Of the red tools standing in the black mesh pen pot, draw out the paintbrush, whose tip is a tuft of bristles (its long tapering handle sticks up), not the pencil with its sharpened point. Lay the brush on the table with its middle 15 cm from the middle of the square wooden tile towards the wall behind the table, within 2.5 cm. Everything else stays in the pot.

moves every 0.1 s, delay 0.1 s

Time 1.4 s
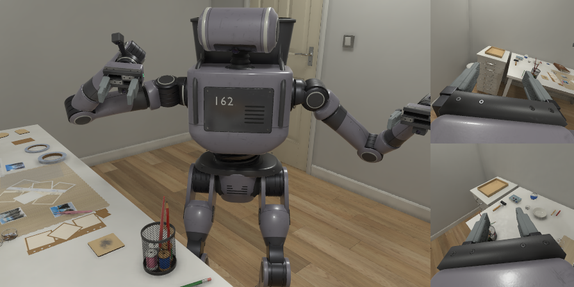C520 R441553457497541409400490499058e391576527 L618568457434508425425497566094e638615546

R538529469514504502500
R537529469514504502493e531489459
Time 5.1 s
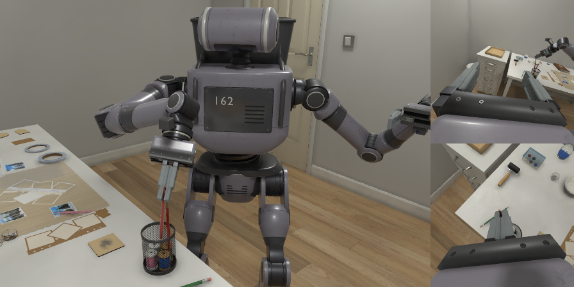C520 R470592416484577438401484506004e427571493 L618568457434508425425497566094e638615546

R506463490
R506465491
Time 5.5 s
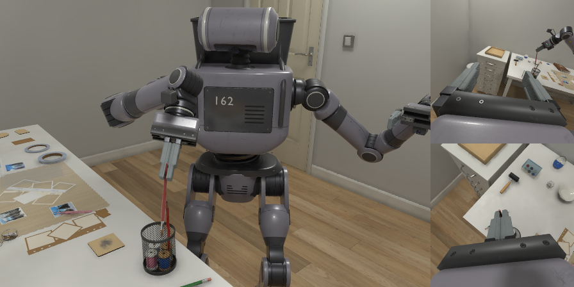C520 R473578412484577438401484506004e433563490 L618568457434508425425497566094e638615546

R501490497
R501497499
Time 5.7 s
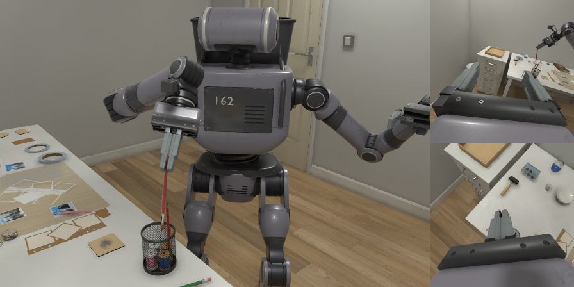C520 R473574411484577438401484506004e434561490 L618568457434508425425497566094e638615546

hold
R500500500
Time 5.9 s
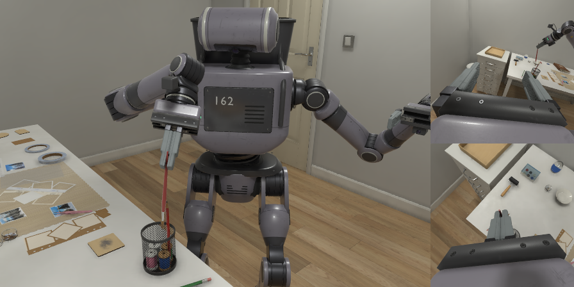C520 R473574411484577438401484506004e434561490 L618568457434508425425497566094e638615546

R499500500
R493500503500497502500
R487501506501493505500
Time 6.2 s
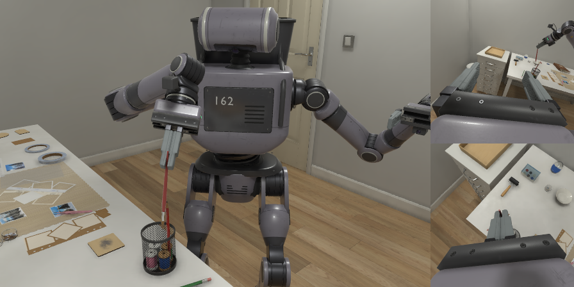C520 R473574411484577438402484506004e433561490 L618568457434508425425497566094e638615546

R480502509502489508500
R476503510502486511500
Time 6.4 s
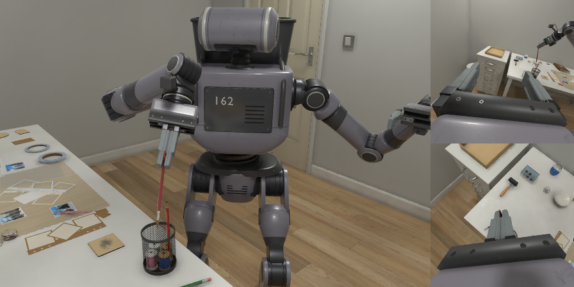C520 R470574412484576437402479499004e428561492 L618568457434508425425497566094e638615546

R475504511502484512500
R475505511502484512500
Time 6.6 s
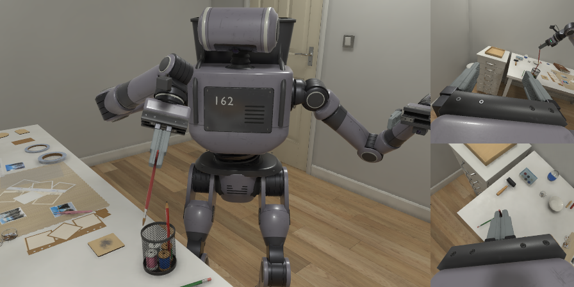C520 R464575415484576437405471489004e422562494 L618568457434508425425497566094e638615546

R476506511502484512500
R477507510501485513500
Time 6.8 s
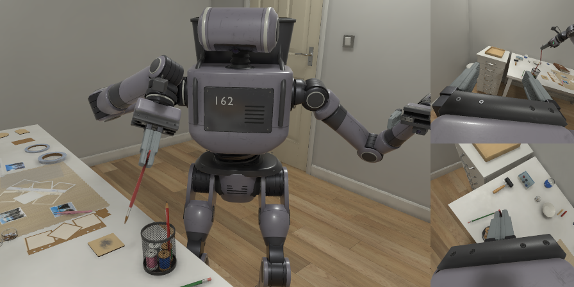C520 R459576417485575436410463477004e417563498 L618568457434508425425497566094e638615546

R478508510501485513500
R478508509502485513500
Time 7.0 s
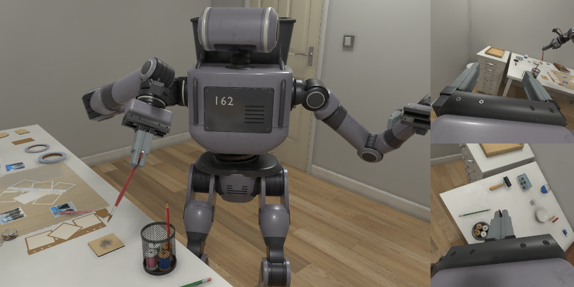C520 R455577419485574435417455467004e412564501 L618568457434508425425497566094e638615546

R478508509502485513500
R480509509502485513500
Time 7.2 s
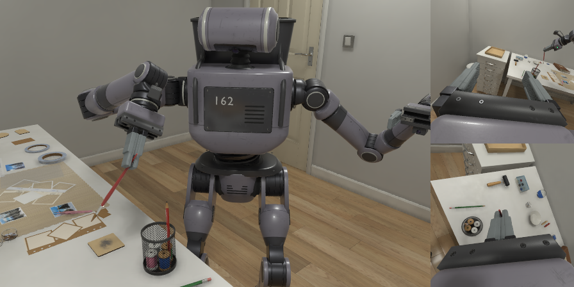C520 R450579421485574434426448458004e408564504 L618568457434508425425497566094e638615546

R481510509502485513500
R481510508502485513500
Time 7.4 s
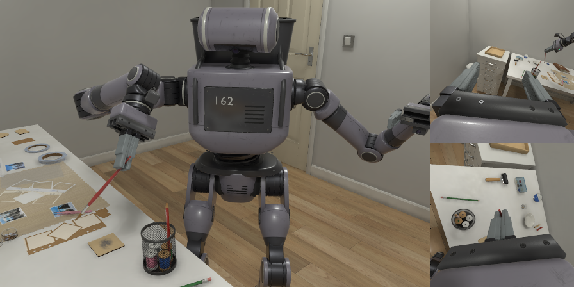C520 R446581423486573434436442450004e404565508 L618568457434508425425497566094e638615546

R481510508502485513500
R481510508503485514500
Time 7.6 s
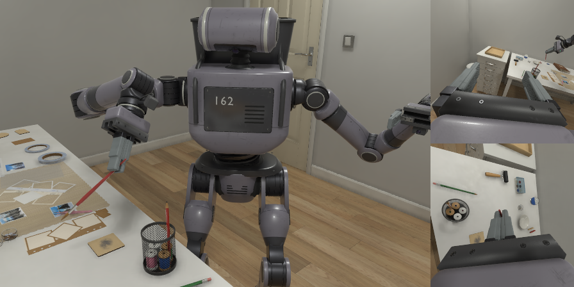C520 R442583425486573433448437443004e400566511 L618568457434508425425497566094e638615546

R482511508503486514500
R482512508503486514500
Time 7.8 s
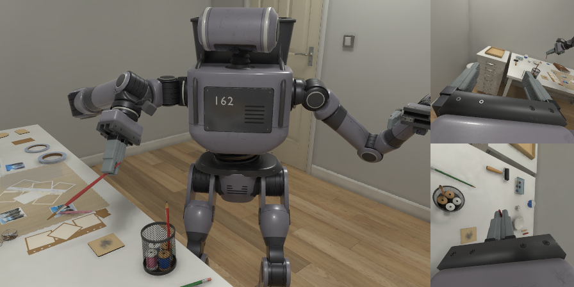C520 R438585427486573433461434436004e398566515 L618568457434508425425497566094e638615546

R482512508502486514500
R482512508503486514500
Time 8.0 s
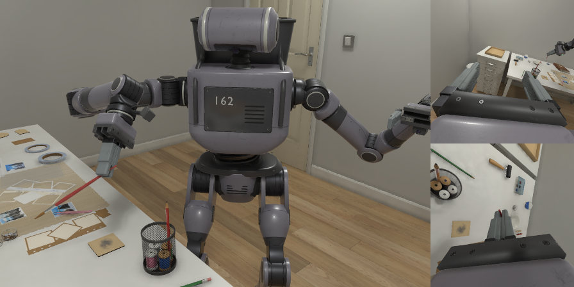C520 R434588428485573433475432432004e395567518 L618568457434508425425497566094e638615546

R483513508503486514500
R484514507503486514500
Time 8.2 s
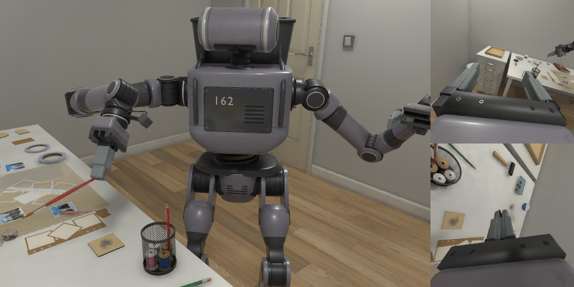C520 R430590430485572433489431428004e393567522 L618568457434508425425497566094e638615546

R484514507504486514500
R484514507504486514500
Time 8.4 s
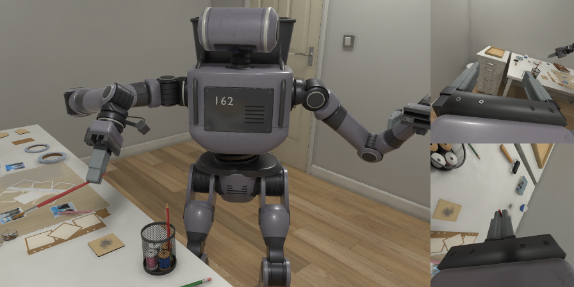C520 R427593431484572433503432427004e391568525 L618568457434508425425497566094e638615546

R484516508504486514500
R484516507504486514500
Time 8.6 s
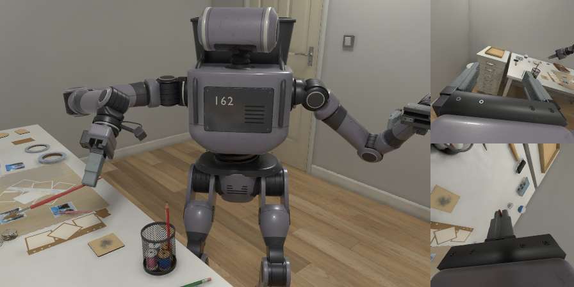C520 R424596433484573433518436426004e389568528 L618568457434508425425497566094e638615546

R485516507505486514500
R485517507505486514500
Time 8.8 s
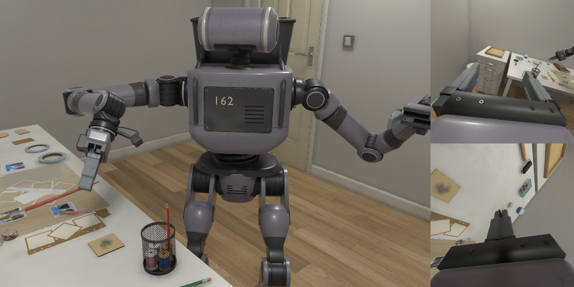C520 R420600435483573434532440426004e388569530 L618568457434508425425497566094e638615546

R485518507505486513500
R485519507505486513500
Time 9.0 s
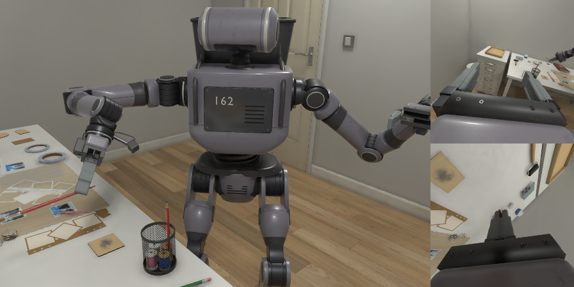C520 R417603436482574435545447428004e387569533 L618568457434508425425497566094e638615546

R486519507506486513500
R487520506506486514500
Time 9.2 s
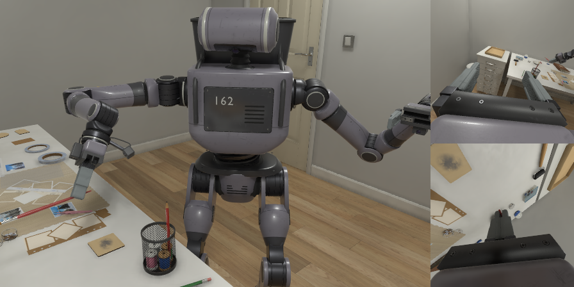C520 R414607438482574436557454432004e386570535 L618568457434508425425497566094e638615546

R487521506507486513500
R488523506507486513500
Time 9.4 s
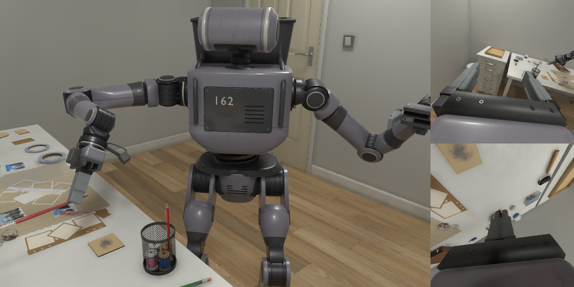C520 R412612439481575437568464436004e386570537 L618568457434508425425497566094e638615546

R488523506507486512500
R488524506508486512500
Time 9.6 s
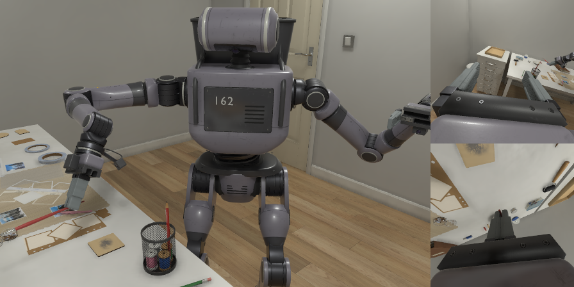C520 R409617440481577439577474442004e386571538 L618568457434508425425497566094e638615546

R489526505508486511500
R491528505508486511500
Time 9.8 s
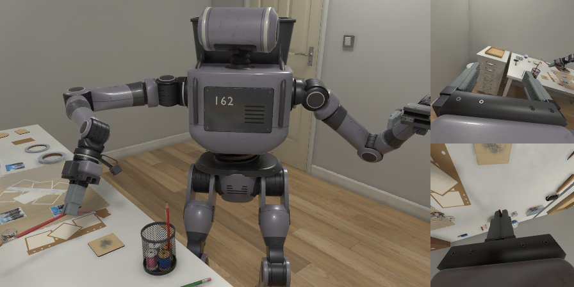C520 R407622441480579442585484449004e385572538 L618568457434508425425497566094e638615546

R491532505508487509500
R492535505509490507500
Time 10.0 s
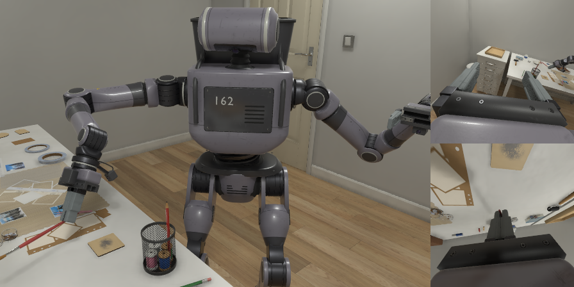C520 R405628442480580444590493458004e386573538 L618568457434508425425497566094e638615546

R494536504506494503500
R496532502503498501500
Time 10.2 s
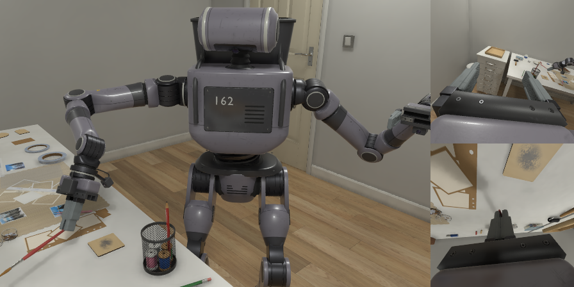C520 R403635443480583448593499463004e386574537 L618568457434508425425497566094e638615546

R498525501501500500500e502505496
R499517500e502501495
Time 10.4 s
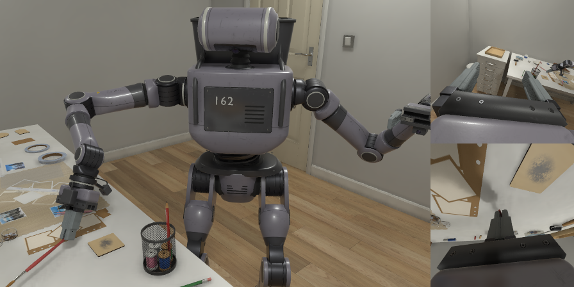C520 R403642444481584449593500464004e387576536 L618568457434508425425497566094e638615546

R499509500e501499497
Re500500500
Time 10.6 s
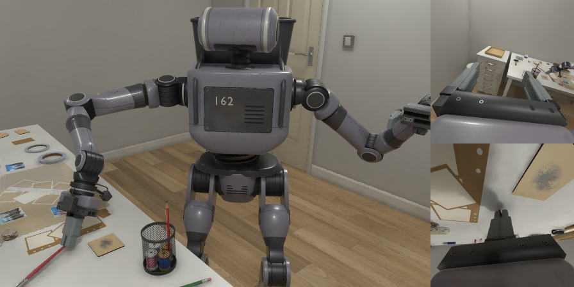C520 R402645444480584449593500464000e387576535 L618568457434508425425497566094e638615546

hold
hold
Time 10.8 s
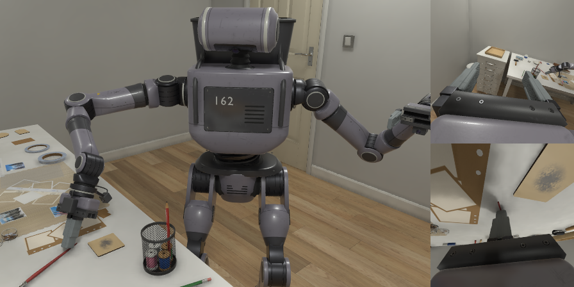C520 R402645444481584449593500464000e387576535 L618568457434508425425497566094e638615546

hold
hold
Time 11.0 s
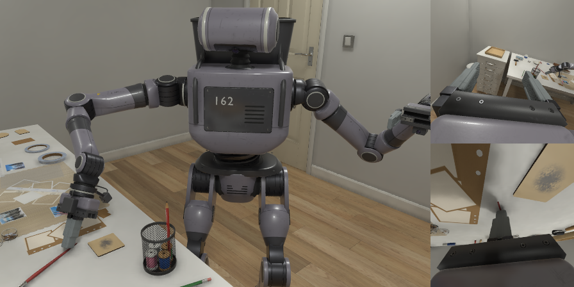C520 R402645444481584449593500464000e387576535 L618568457434508425425497566094e638615546

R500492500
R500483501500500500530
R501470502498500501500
